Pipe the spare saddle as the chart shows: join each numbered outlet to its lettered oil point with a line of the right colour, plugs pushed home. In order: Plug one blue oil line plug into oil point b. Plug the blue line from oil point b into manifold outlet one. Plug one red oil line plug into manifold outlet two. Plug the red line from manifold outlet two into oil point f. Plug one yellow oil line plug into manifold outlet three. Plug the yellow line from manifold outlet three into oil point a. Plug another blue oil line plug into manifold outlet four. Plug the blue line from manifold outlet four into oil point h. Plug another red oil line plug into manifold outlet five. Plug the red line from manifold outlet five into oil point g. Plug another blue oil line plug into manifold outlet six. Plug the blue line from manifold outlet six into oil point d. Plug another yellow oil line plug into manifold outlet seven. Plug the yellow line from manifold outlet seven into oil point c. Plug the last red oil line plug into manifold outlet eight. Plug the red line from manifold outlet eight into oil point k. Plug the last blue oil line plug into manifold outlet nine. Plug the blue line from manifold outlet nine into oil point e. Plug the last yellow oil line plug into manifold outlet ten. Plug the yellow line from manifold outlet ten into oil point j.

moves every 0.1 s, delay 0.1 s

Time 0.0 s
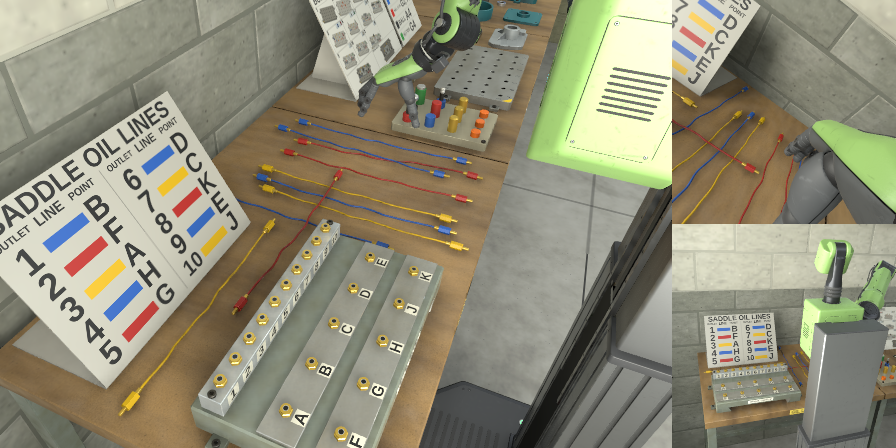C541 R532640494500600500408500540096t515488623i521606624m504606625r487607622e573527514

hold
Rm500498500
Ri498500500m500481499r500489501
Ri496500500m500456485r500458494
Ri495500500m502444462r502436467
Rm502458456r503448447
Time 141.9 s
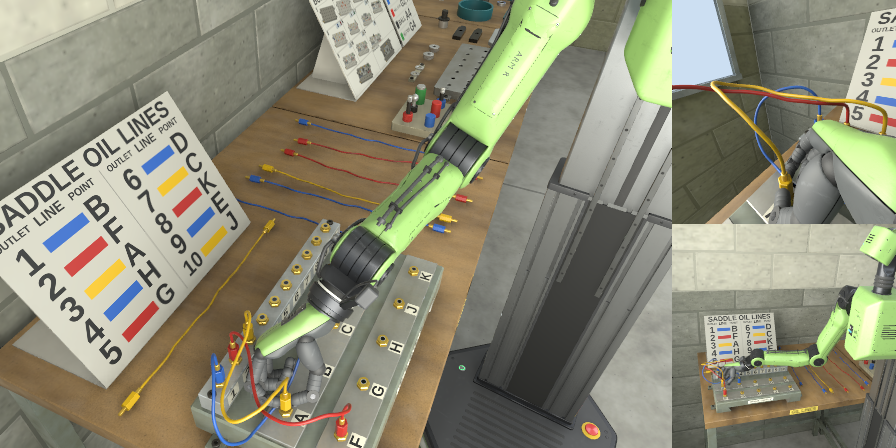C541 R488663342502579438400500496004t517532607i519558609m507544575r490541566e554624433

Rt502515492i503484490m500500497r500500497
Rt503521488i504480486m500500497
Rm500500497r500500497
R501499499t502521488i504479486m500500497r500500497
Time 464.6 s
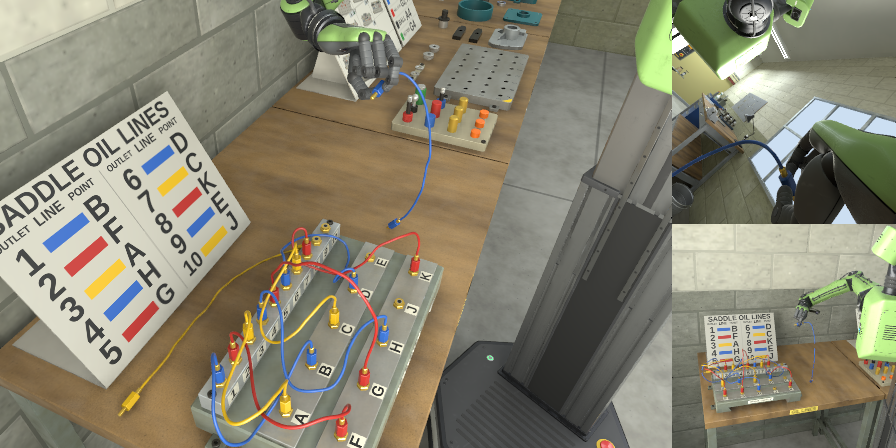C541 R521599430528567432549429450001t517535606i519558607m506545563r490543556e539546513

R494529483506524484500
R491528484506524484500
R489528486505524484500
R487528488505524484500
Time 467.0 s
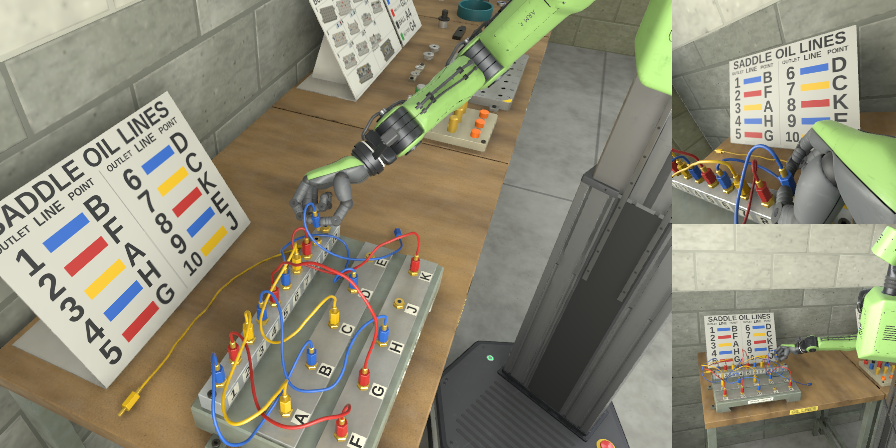C541 R496652418480567429404500528001t517535606i519558607m506545563r490543556e578612501

hold
R499501499498495504500
R498502497495491507500
R500502498493489508500
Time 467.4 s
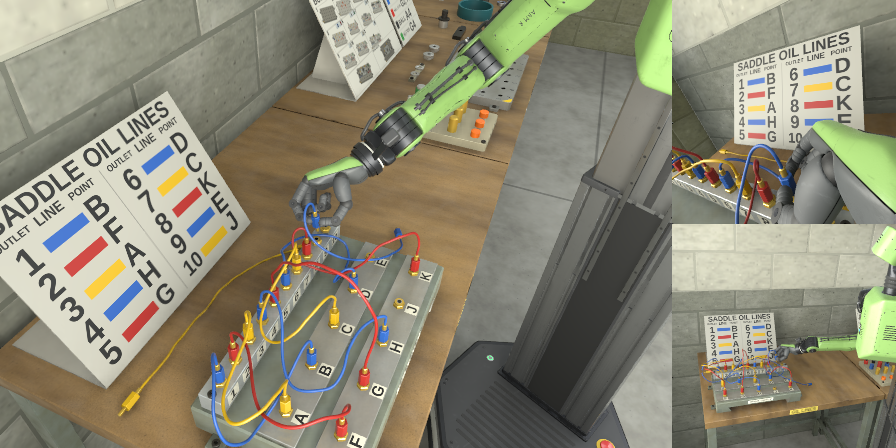C541 R495652418481565426403497523001t517535606i519558607m506545563r490543556e578612502

R501501499493489508500
R501502499496493506500
R500504499t502516491i504482486
R500505499499500500500
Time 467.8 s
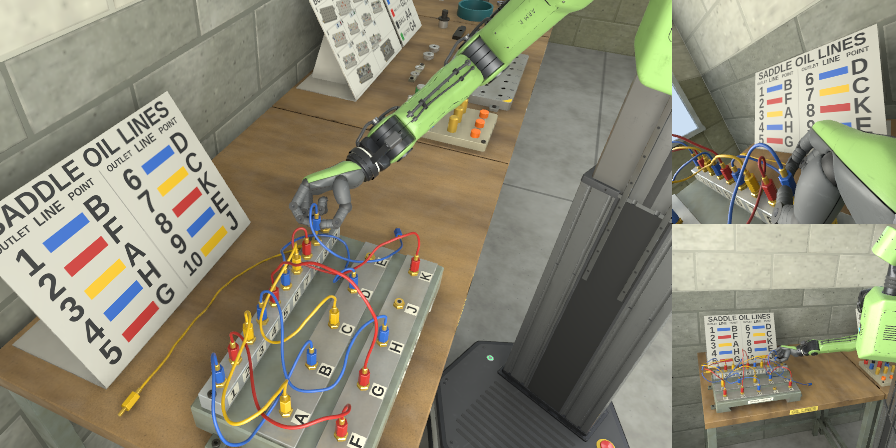C541 R496653417484557420401489512001t517535606i519558607m506545563r490543556e578611503

R500505500
R500505500
R500506500500501500500
R500506499
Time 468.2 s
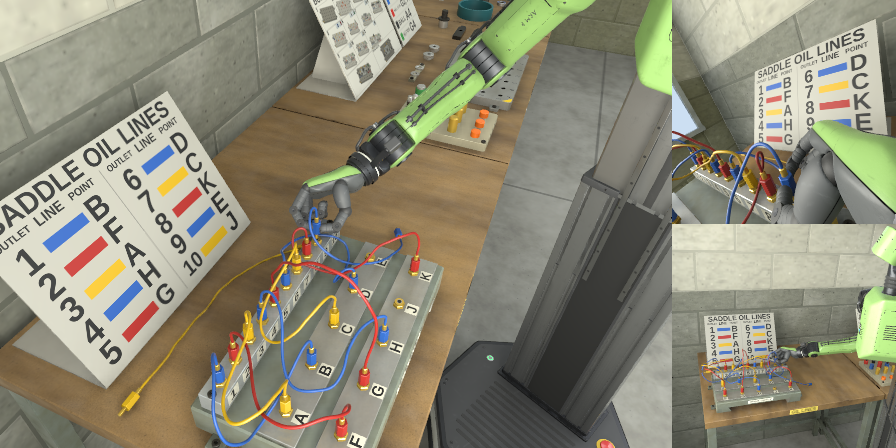C541 R496655417484557419401490512001t517535605i519558607m506545563r490543556e579612502

R500506499501501500500
R500505500506502499500
R500504501510503498500
R500502501512503498500
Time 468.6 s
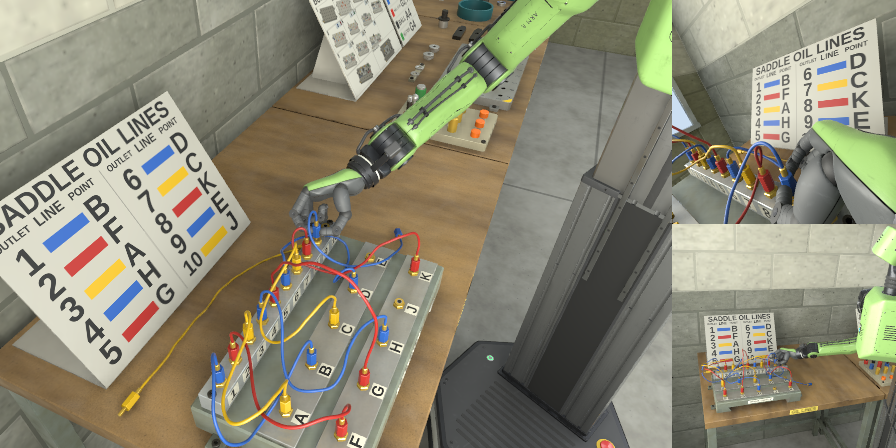C541 R496657417483561423402490514001t517535605i519558607m506545563r490543556e580613500

R501501501513504498500
R501501501513504498500
R501502502512503498500
R501504503
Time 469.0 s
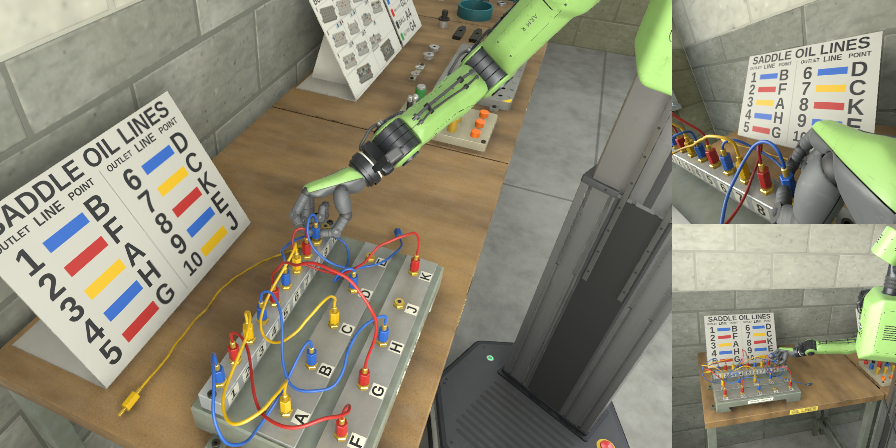C541 R496657417481574436402489517001t518535605i519558607m506545563r490543556e579615498

R502506504503500499500
R502507504
hold
hold
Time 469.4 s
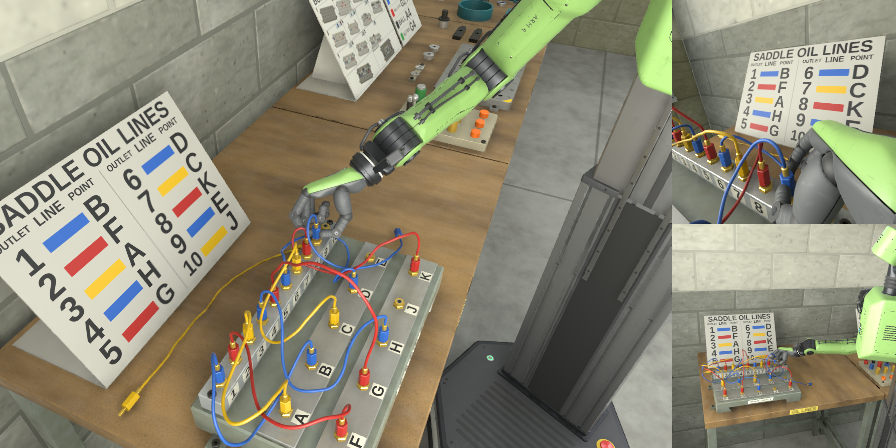C541 R496657417481577439402489516002t519535605i519559607m506545563r490543556e579615497

hold
hold
hold
hold
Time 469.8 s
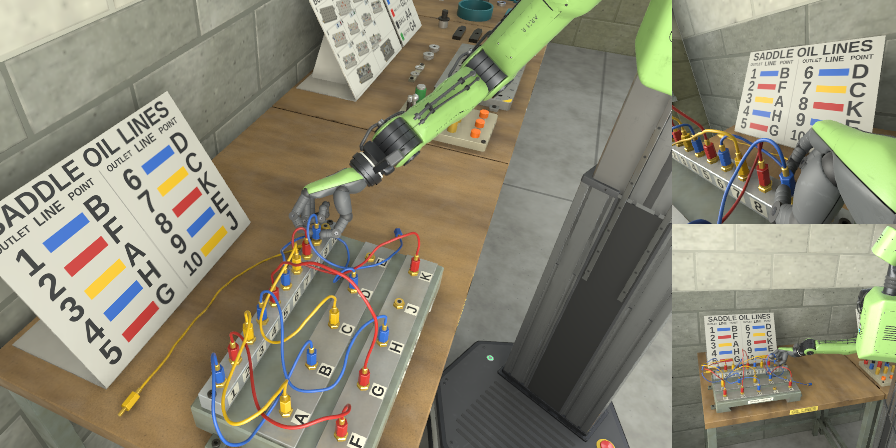C541 R496658417481577439402489516002t519535605i519558607m506545563r490543556e579616497

hold
hold
R500502504495500500500t500517491i504481486
R500500504491500500500i504480486
R500501503493500500500t500518491
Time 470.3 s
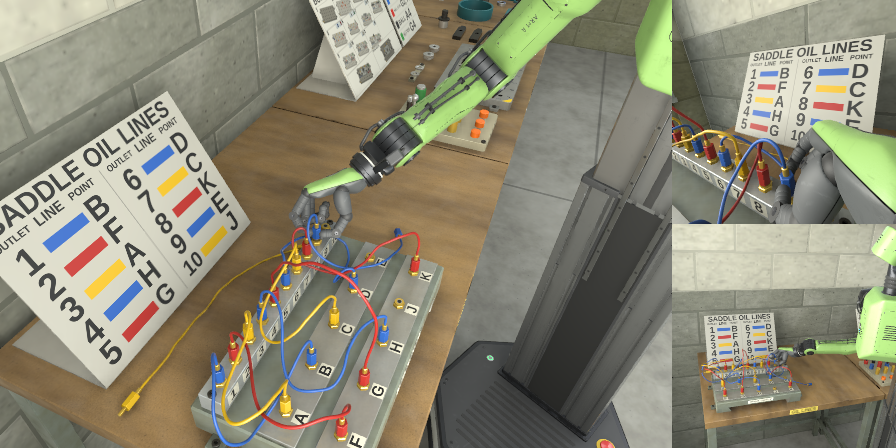C541 R496658417481575436402489516002t519535605i519558607m506545563r490543556e579615497

R500503503
R501506503500500500500
R502510504
R502512504
